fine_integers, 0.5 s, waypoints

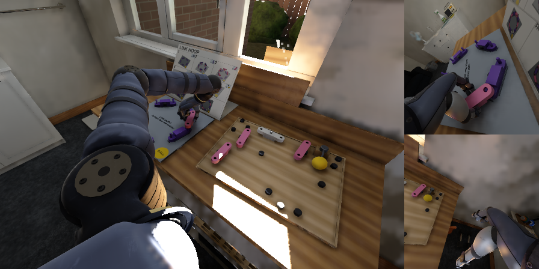R 500 -97 1061, 0 0 -100, 100 0 0, 96, tips 15 -12 123, 21 106 124, 4 106 125, -13 107 122, -28 104 102. L 412 641 780, -4 -2 -100, 65 -76 -1, 31, tips 15 -21 124, 24 -66 125, 6 -68 125, -10 -43 56, -22 -42 51. Head 56 43. Camera 97 69 1285, 41 60 -68, 83 -56 0
49988,-9676,106146,-22219,-22200,6,9600,1494,-1202,12307,2111,10563,12424,395,10632,12533,-1254,10667,12163,-2814,10435,10223,41202,64059,78040,29397,10809,-677,3093,1470,-2131,12409,2367,-6620,12527,566,-6827,12523,-1026,-4273,5613,-2192,-4173,5091,9735,7542

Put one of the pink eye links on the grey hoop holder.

49990,-9700,106101,-22322,-22091,13,9600,1494,-1201,12307,2113,10563,12425,395,10631,12533,-1254,10666,12163,-2814,10435,10224,41243,64087,76587,29408,10801,-686,1692,1476,-3132,12214,2333,-6332,12485,566,-6134,12327,-1062,-4220,5596,-2151,-4174,5079,9706,7551
